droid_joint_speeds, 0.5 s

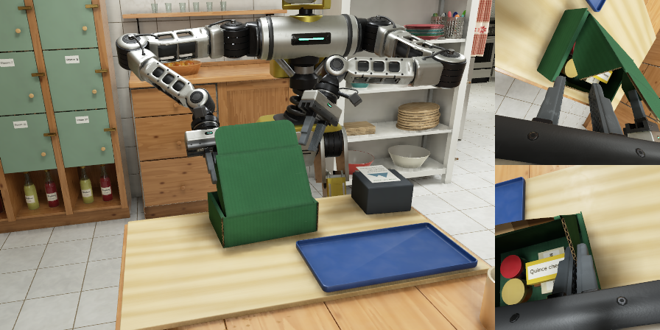R joints 81 80 -108 123 -153 37 69, 463 -310 923, 72 12 -68, 14 -99 -3, 2. L joints 76 19 -90 119 -135 72 135, 389 -75 967, 43 -42 -80, 38 -72 58, 30. Torso joints 442. Base. Camera 1385 -342 1302, -93 11 -36, 12 99 -3

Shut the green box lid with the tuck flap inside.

[0.00, 0.00, 0.00, 0.00, 0.00, 0.00, 0.00, 1.00, -0.24, 0.32, 0.19, -0.01, 0.18, -0.67, -0.04, 0.73, 0.000, 0.000, 0.000, 0.000]
